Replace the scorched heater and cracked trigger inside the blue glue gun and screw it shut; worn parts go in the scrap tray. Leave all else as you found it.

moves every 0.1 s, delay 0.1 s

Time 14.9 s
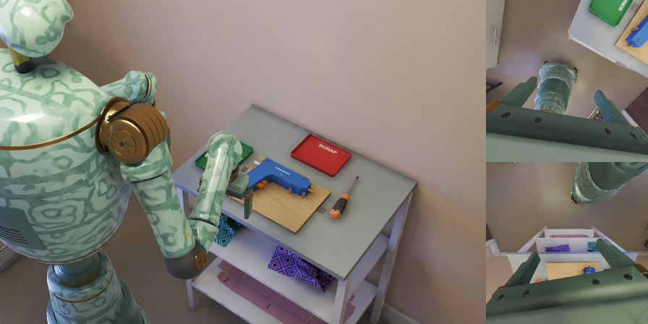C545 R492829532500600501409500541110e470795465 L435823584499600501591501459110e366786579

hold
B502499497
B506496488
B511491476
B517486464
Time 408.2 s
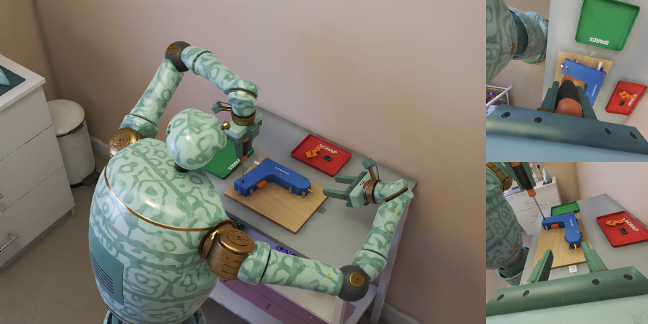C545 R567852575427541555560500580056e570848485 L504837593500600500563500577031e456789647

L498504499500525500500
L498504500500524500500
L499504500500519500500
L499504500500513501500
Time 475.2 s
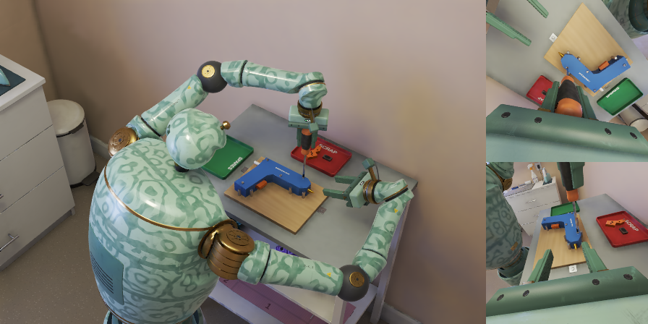C545 R567852575427541555560500580056e570847485 L551836600500600500407500537030e481788621

L501503498499562499500
L500503498500563499500
L500503498500563500500
L500503498500563500500
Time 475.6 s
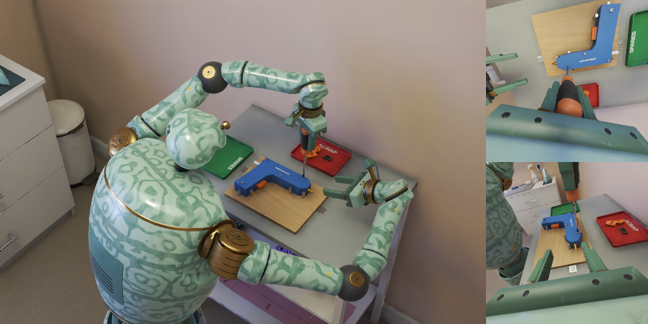C545 R567852575427541555560500580056e570847485 L551836600501600500470500595030e482788621

L500503498499562500500
L499503498500562500500
L499504498500562500500
L498504498500563500500
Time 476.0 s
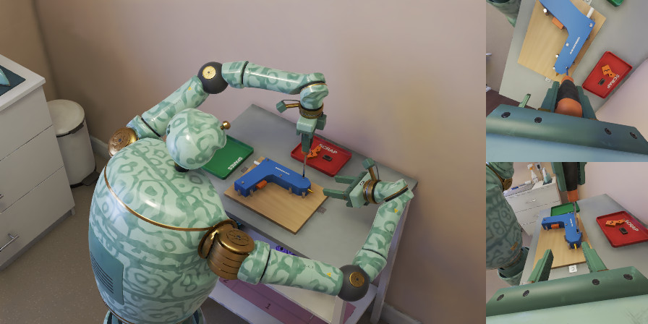C545 R567852575427541555560500580056e570847485 L551837599500600500555500584030e482788620

L498504499500563500500
L498504499500563500500
L498503500500562500500
L498504500500562500500
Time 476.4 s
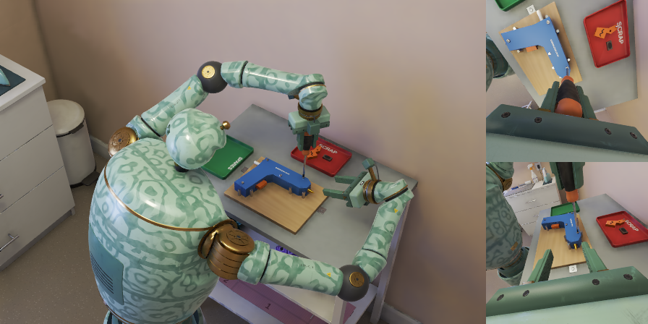C545 R567852575427541555560500580056e570847485 L550837599500600500599500510030e481788621

L498504501500563500500
L498503501500563500500
L498503501500558500500
L499503501500538500500
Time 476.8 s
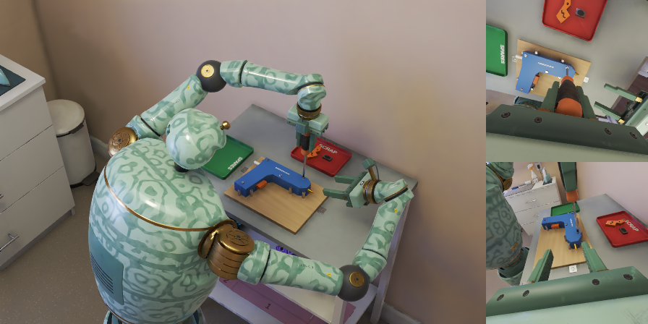C545 R567852575427541555560500580056e570847485 L550837599500600500571500430030e480787621

hold
hold
hold
L500498500
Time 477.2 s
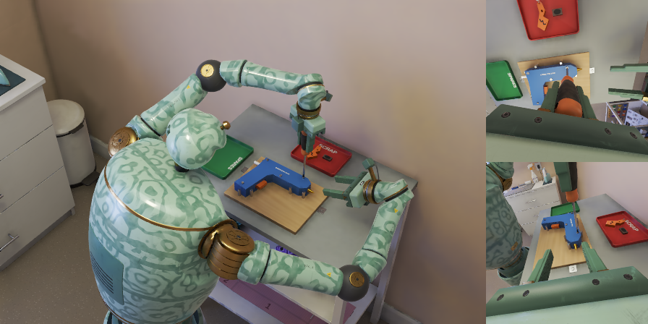C545 R567852575427541555560500580056e570847485 L549837599500600500554500416030e480787621

L500494500500497500500
L500493499500477500500
L500495498500455500500
L501498499500443500500
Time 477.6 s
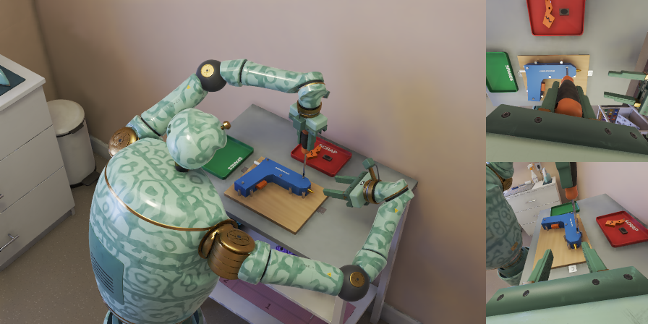C545 R567852575427541555560500580056e570847485 L550835599500600500578500437030e481787620

L502500500500440500500
L501500500500440500500
L501499499500440501500
L501499500500440501500
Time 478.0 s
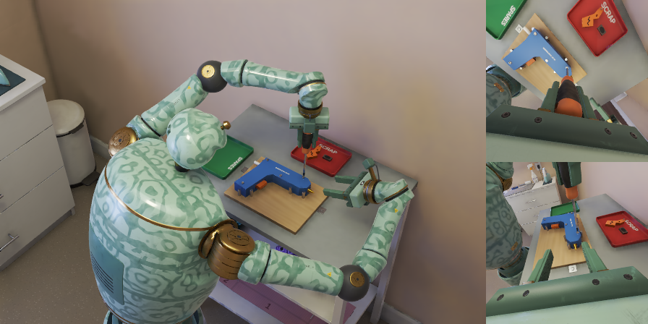C545 R567852575427541555560500580056e570847485 L551835599500600500598500518030e481787620

L501500500500440500500
L501499501501440500500
L500499502500440500500
L500499501500441500500
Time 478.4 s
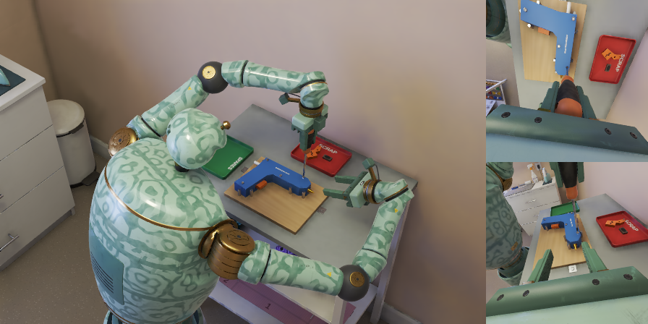C545 R567852575427541555560500580056e570847485 L551835599500600500549500587030e482787619

L500499502500441500500
L499499501500440501500
L498499501500440501500
L498499501500440501500
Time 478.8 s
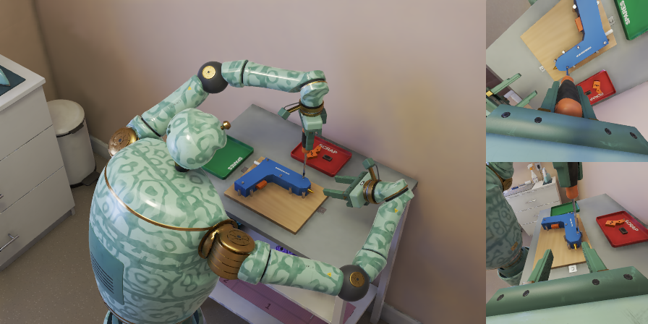C545 R567852575427541555560500580056e570847485 L551835600500600500466500594030e481787620

L498499502501440501500
L498499501501440501500
L498499500500440500500
L497499500500440500500
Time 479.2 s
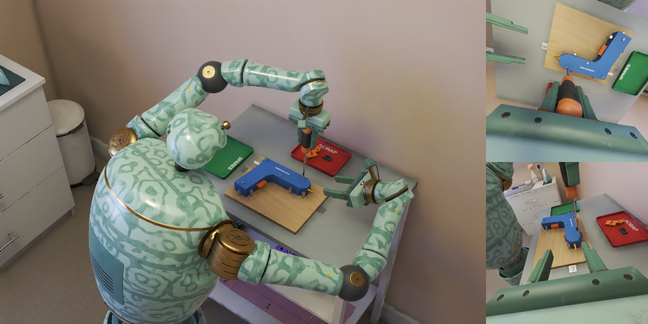C545 R567853575427541555560500580056e570847485 L551835600500600500406500535030e481787620

L497500500500440500500
L497501499500440501500
L498503499500444501500
L498505499500464501500
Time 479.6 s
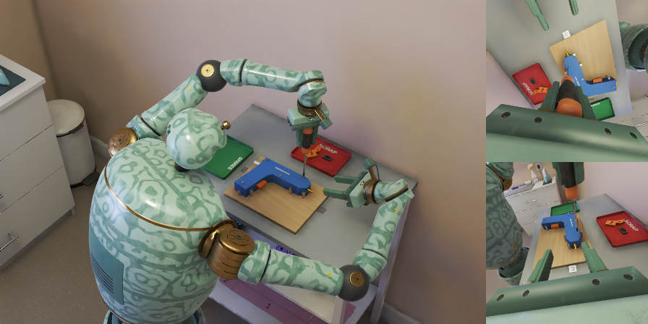C545 R567852575427541555560500580056e570847485 L550836600500600500412500453030e481787622

L499506500500490500500
L500504500500522499500
L501504500500546500500
L502504500500558500500
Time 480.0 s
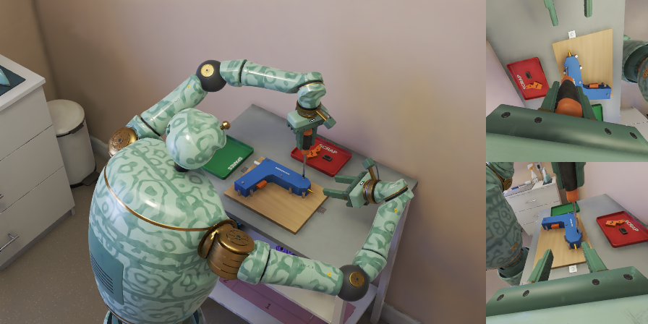C545 R567852575427541555560500580056e570847485 L550837600500600500404500471030e481788622

L502504500500561500500
L501504500500561499500
L501504499500561499500
L502504499500561500500
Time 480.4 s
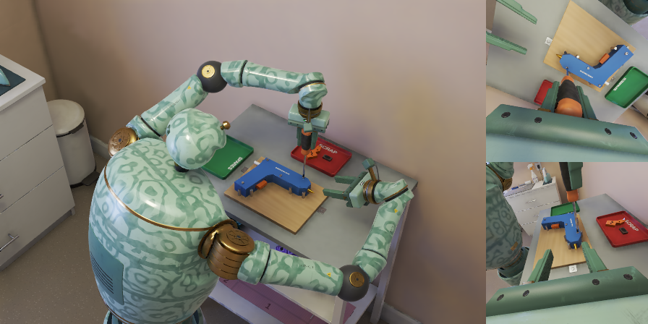C545 R567852575427541555560500580056e570847485 L551837600501600500416500554030e481788621

L502504498500561500500
L501504498500561500500
L500504498500562500500
L500504498499562500500
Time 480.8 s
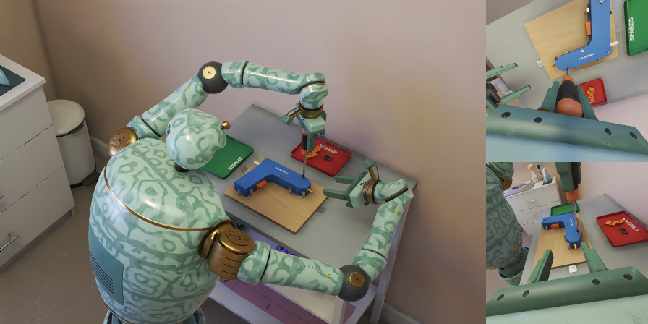C545 R567852575427541555560500580056e570847485 L551837600500600500487500599030e482788620

L499504498499561500500
L499504498500561500500
L499504498500561500500
L498504498500561500500
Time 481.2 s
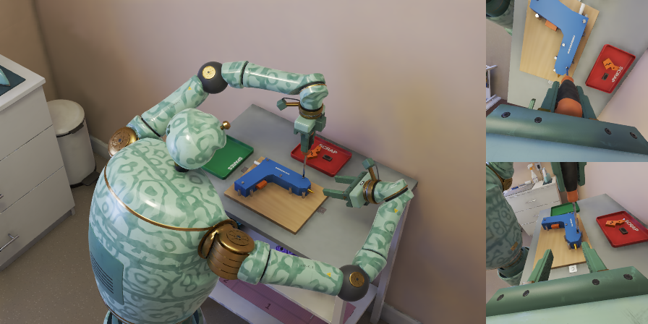C545 R567852575427541555560500580056e570847485 L551837599500600500567500574030e482788620

L498504499500562500500
L498504499500562500500
L498504500500561500500
L498504500500561500500
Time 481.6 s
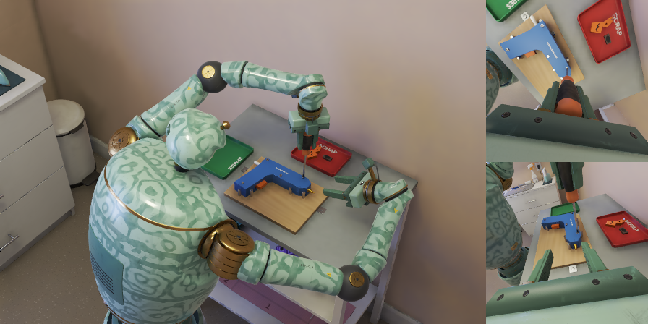C545 R567852575427541555560500580056e570847485 L550837598500600500600500497030e481787621

L498504501500561500500
L498504501500561500500
L498504501500557500500
L499504501500538500500
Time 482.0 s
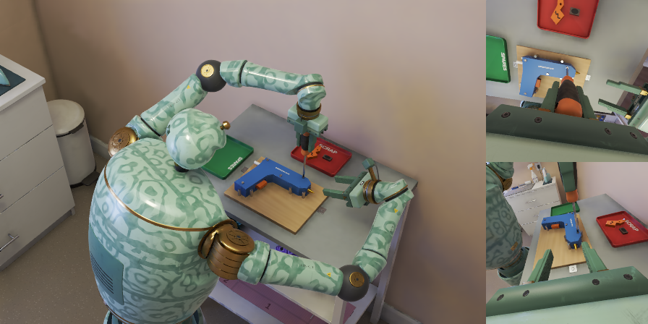C545 R567852575427541555560500580056e570847485 L549837599501600500564500423030e480787622

hold
hold
hold
L500498500
L500494500500497501500
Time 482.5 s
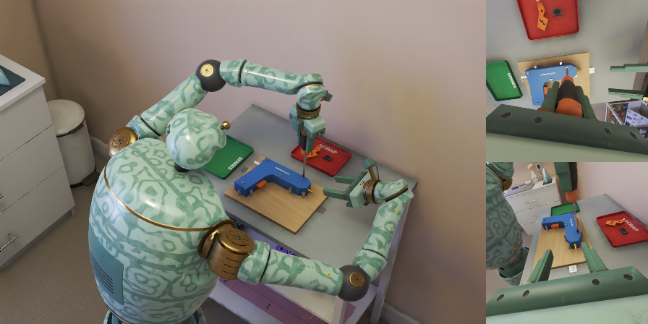C545 R567852575427541555560500580056e570848485 L549837599500600500554500416030e480787622

L500493499500477500500
L500496498500455500500
L501498499500443500500
L502499499500440500500
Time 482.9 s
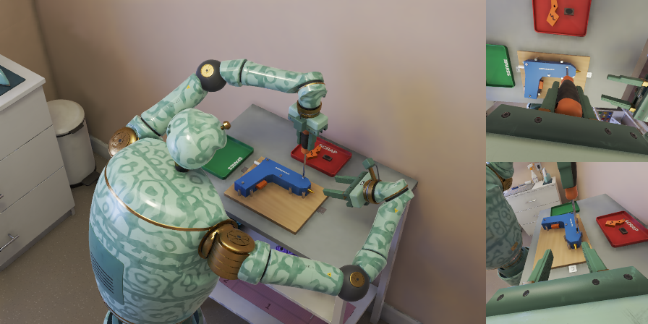C545 R567852575427541555560500580056e570847485 L550835599500600500584500446030e481787620

L501499499500440500500
L501499500500440501500
L501500501500440501500
L501500500501441500500
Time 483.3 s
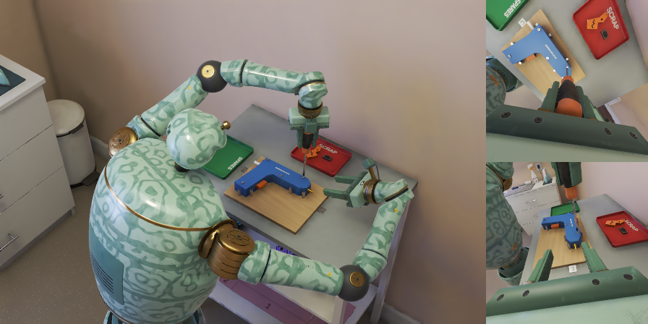C545 R567852575427541555560500580056e570847485 L551835599500600500596500529030e481787620

L501499501501441500500
L500499501500440500500
L500500502500440500500
L500500502500440500500
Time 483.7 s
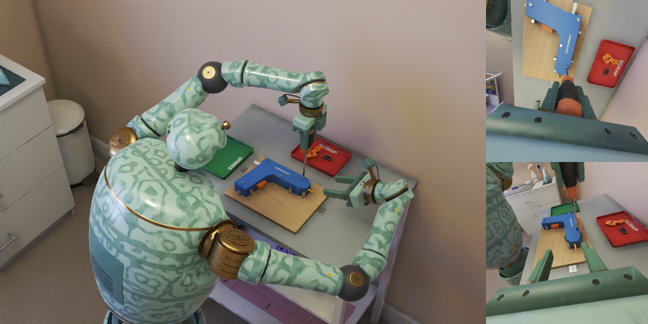C545 R567852575427541555560500580056e570847485 L551835599500600500540500592030e481787620

L499499501500440501500
L499499501500440501500
L498499501500440501500
L498499501501440500500
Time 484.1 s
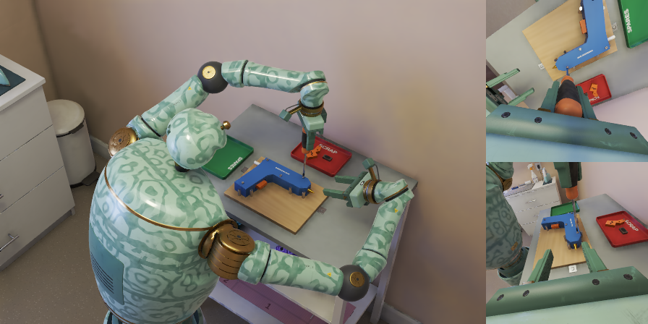C545 R567852575427541555560500580056e570847485 L551835600500600500456500590030e481787620

L498499501501440500500
L498499501500440501500
L497499500500440501500
L497500500500440501500
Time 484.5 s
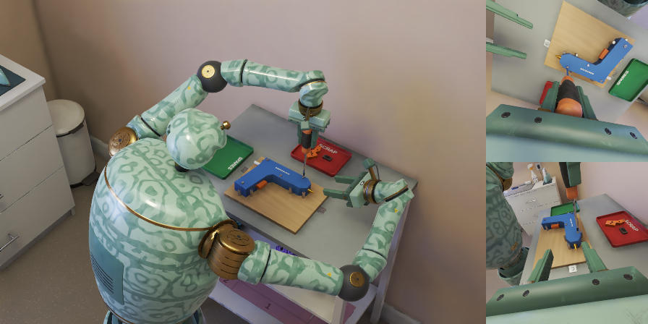C545 R567852575427541555560500580056e570847485 L551835601500600500403500525030e481787620

L497500499500440500500
L497502499500444500500
L498505499500464500500
L499507499500490500500
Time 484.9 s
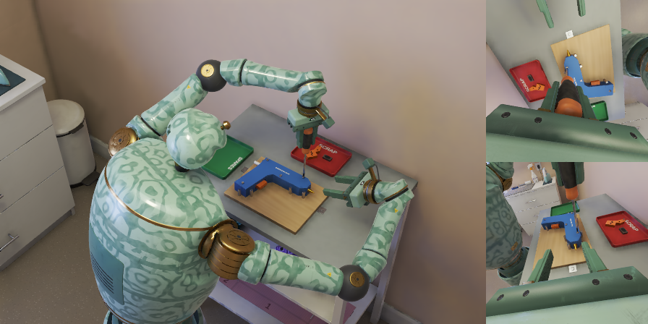C545 R567852575427541555560500580056e570847485 L550836600500600500415500447030e480787622

L500505500500522500500
L501504500500546500500
L502504500500558500500
L502504500500561500500
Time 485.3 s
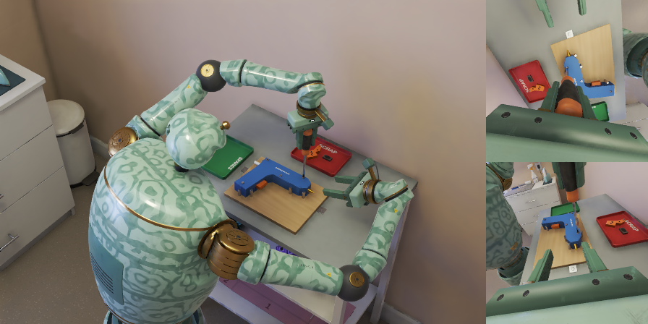C545 R567852575427541555560500580056e570847485 L550837600500600500402500481030e481788622

L502504500500561500500
L501504499500561500500
L501504499500561500500
L501504499500561500500
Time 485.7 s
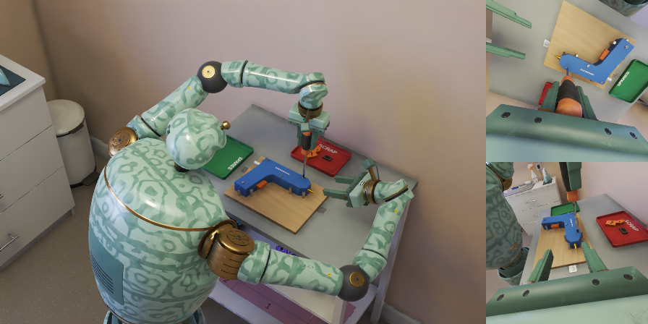C545 R567853575427541555560500580056e570847485 L551837600500600500422500563030e481788621

L501504499499561500500
L500504498500562500500
L500504498500562500500
L499504498500561500500
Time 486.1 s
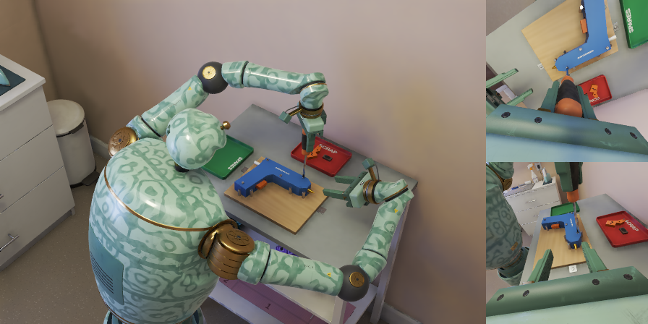C545 R567852575427541555560500580056e570847485 L551837600500600500498500600030e482788620

L499504498500561500500
L498504498500561500500
L498504499500561500500
L498504499499561500500
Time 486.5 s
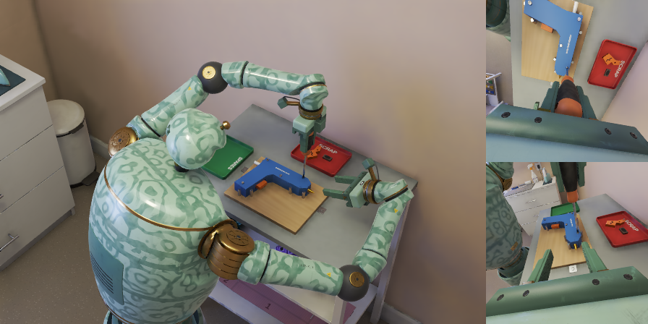C545 R567852575427541555560500580056e570847485 L551837599500600500575499567030e481788620

L498504500500561500500
L498504499500561500500
L498504500500562500500
L498504501500562500500
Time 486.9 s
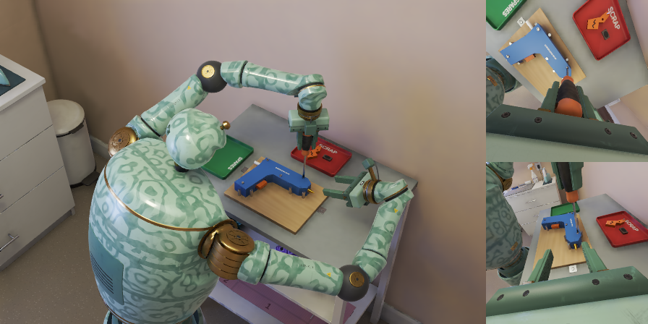C545 R567852575427541555560500580056e570847485 L550837599500600500599500487030e481787621

L498504501500561500500
L498504501500557500500
L499504501500537500500
L500504500500515501500
